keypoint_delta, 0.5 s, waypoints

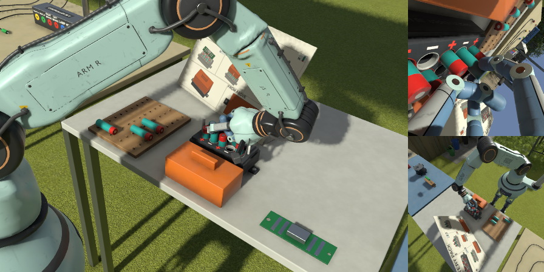R 72 576 796, -60 56 58, -44 -83 35, 24, tips 0 28 103, 15 4 145, -15 4 144. Base. Camera 662, 4 60 80, 100 -6 0

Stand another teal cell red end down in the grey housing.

R499503500495488505509513495t500500500i481498491m518497491 B500500500
